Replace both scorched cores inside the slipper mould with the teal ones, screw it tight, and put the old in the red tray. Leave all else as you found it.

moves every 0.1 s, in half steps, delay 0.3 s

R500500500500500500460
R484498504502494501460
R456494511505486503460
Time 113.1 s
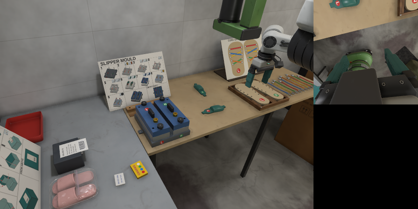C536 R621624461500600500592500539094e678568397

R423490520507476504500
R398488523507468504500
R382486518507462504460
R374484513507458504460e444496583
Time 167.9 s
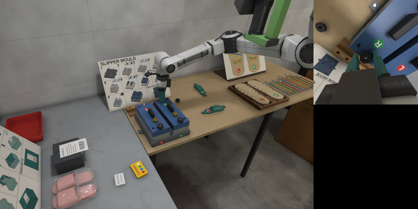C536 R508664487500600500484500401038e591582490

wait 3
R500500500500546500500
R500500500500594500500e507510500
R500500500500612500500
R500498500500614500500e503508499
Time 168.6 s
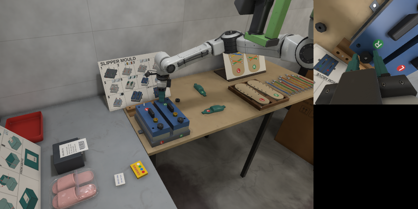C536 R508664487500600500480500402038e591582490

R500500500500614500500
R500500500500614500500
R501500498500614500500e504516498
R500498500500614500500
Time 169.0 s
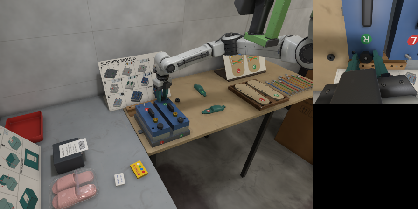C536 R508664487500600500414500449038e592585490

R500500500500612500500
R502500501500614500500e504516498
R502498501501614498500
R500498500501614498500
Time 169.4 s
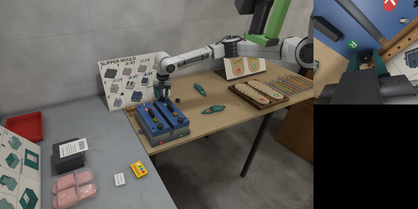C536 R508664487500600500405500530038e593588490

R501500498500614500500e501520494
R501500498500614500500
R500500500500612500500
R498500499500612500500e501522491
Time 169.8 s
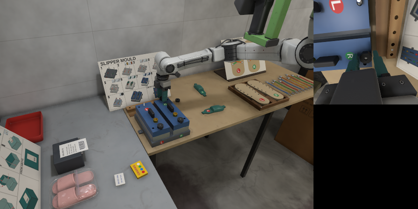C536 R508664487500600500460500592038e593593488

R500500500500614500500
R501500498500614500500e502520492
R500500500500614500500
R500498500500614500500
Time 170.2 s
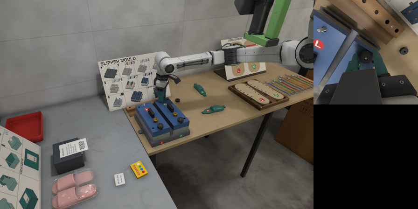C536 R508664487500600500542500591038e594597487

R500500500500614500500e501526487
R501500498500612500500
R500500500500612500500
R500500500501614498500e500524481
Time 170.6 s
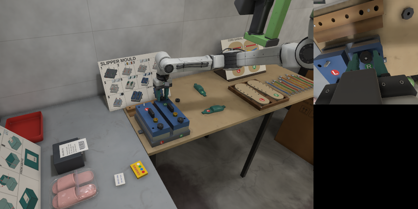C536 R508664487500600500596500528038e594603484

R502500501501614498500
R500498500502610501482e499524483
R501500498500588500500
R500498500500560500500
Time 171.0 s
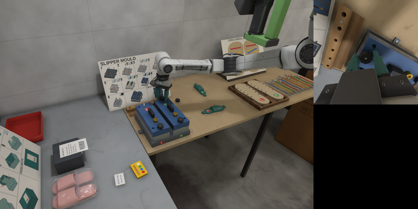C536 R508664487500600500585500447038e594608481

R500500500500532500500
hold
hold
hold
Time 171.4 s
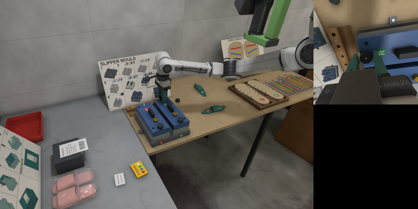C536 R509664487500600500542500409035e593613477

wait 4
R501500498
hold
hold
R501500498500452500500e503486511
R501500498500406500500
R501500498500388500500e503472523
R501500498500386500500
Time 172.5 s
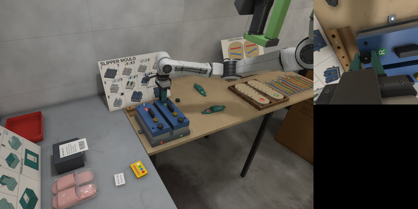C536 R509664487500600500541500409029e593613477

R501500498500384500500
R501500498500386500500e503472518
R501500498500386500500
R501500498500386500500e501472517
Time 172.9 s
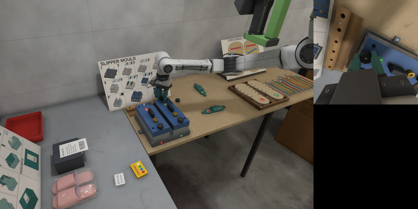C536 R508664487500600500592500462029e594608481

R501500498500386500500
R501500498500386500500e499474513
R501500498500386500500
R501500498500386500500
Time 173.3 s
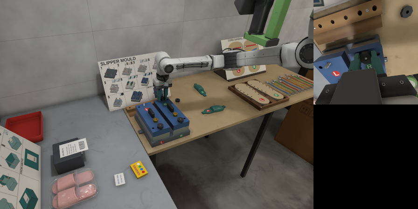C536 R508664487500600500590500544029e594602485

R501500498500386500500e498474511
R501500498500386500500
R501500498500386500500
R501500498500386500500e496478507
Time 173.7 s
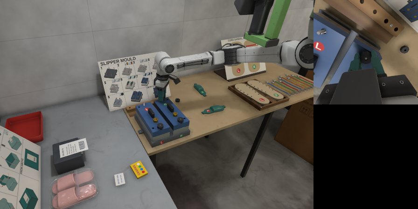C536 R508664487500600500526500597029e594597487

R501500498500386500500
R501500498500386500500
R501500498500388500500e497480505
R501500498500388500500
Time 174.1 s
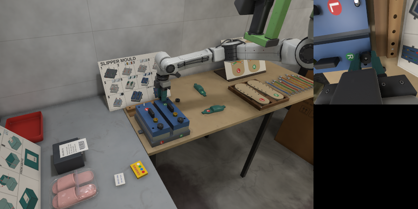C536 R508664487500600500445500583029e594592489

R500500500500386500500
R500500500500386500500e496484502
R500500500500386500500
R500500500500386500500e496482502
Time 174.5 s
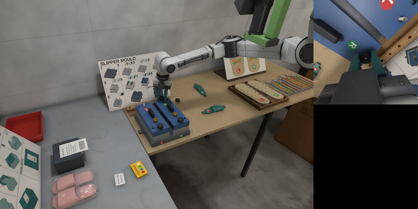C536 R508664487500600500403500525029e593588490

R500500500500386500500
R500500500500390500510
R500500500500412500509e497488501
R500500500500438500500
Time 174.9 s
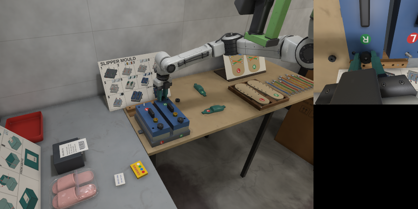C536 R509664487500600500424500435029e592584490

R500500500500468500500
hold
hold
hold
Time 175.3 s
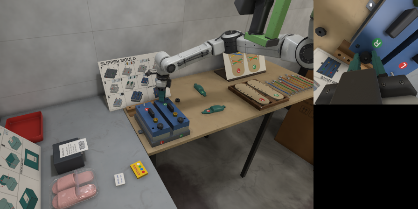C536 R509664487500600500480500402036e591582491

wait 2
R501500498500550500500
R501500498500598500500e503508499
R500500500500618500500
R499498502502620501500
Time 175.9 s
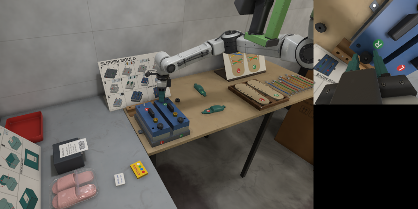C536 R509664487500600500484500401038e592582491

R500500500500620500500e501514498
R501498498500620500500
R500498500500620500500
R500500500500620500500e502516497
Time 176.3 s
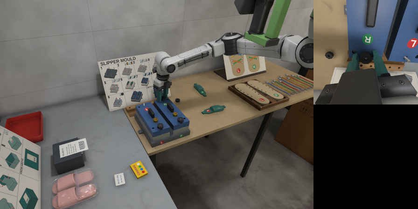C536 R509664487500600500425500434038e593585490

R500500500500620500500
R500500500500620500500e500516496
R500500500500620500500
R501500498500620500500
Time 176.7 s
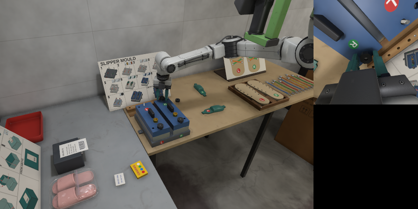C536 R509664487500600500404500529038e593588490

R501500498498620499500e500520493
R500500500498620499500
R500498500500620500500
R501500498500620500500e503524490
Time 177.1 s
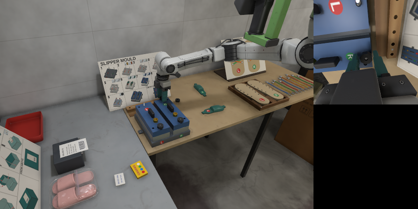C536 R508664487500600500462499593038e594593488

R500500500500620500500
R500500500500620500500e500524488
R500500500500620500500
R500498500501620498500e501524487
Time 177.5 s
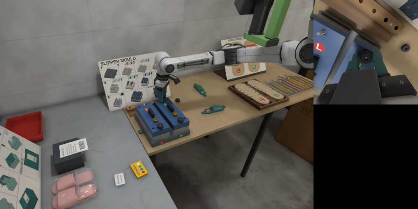C536 R509664487500600500549500587038e594598487

R501500498500620500500
R500498500502620501500e500528484
R500500500500620500500
R500500500500616500482e497524482
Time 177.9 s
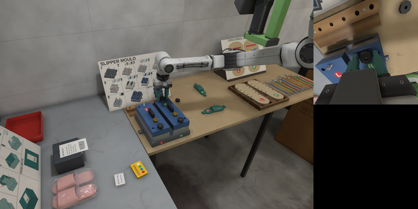C536 R509664487500600500599500516038e594603484

R500500500500596500500
R500498500500570500500
R501500498500538500500
hold
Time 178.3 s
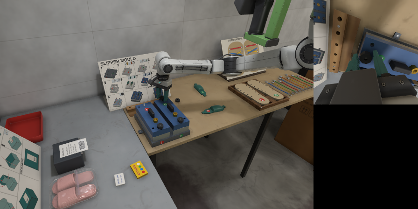C536 R509664487500600500575500434038e594609480

hold
hold
hold
hold
